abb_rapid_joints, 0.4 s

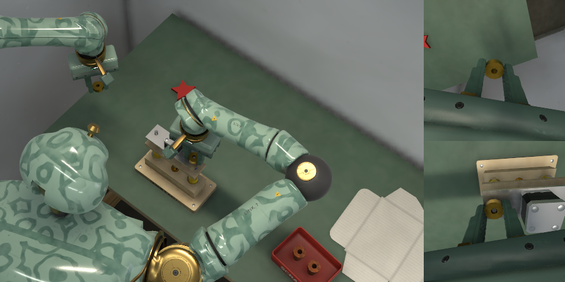R joints 127 43 -107 122 -103 97 -124, 417 -165 194, 0 -1 -100, 18 98 0, 25. L joints 137 25 -119 96 148 -91 120, 506 119 239, 1 0 -100, -57 82 -1, 26. Torso joints 262. Base. Camera -310 -382 1578, 49 12 -86, 31 -95 4
T_ROB_R: MoveAbsJ [126.7,42.6,-107.4,121.9,-103.5,97.3,-124.1], vmax, fine, tool0;
T_ROB_R: g_MoveTo 25.0;
T_ROB_L: MoveAbsJ [136.6,24.7,-119.3,95.6,148.1,-90.7,120.3], vmax, fine, tool0;
T_ROB_L: g_MoveTo 26.4;
Set_torso [261.8];
Set_base [0.0,0.0,0.0];

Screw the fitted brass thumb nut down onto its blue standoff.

T_ROB_R: MoveAbsJ [124.0,43.2,-104.5,121.9,-105.6,99.7,-68.2], vmax, fine, tool0;
T_ROB_R: g_MoveTo 0.0;
T_ROB_L: MoveAbsJ [136.6,24.7,-119.4,95.6,148.1,-90.6,120.3], vmax, fine, tool0;
T_ROB_L: g_MoveTo 0.0;
Set_base [0.0,-0.1,0.0];
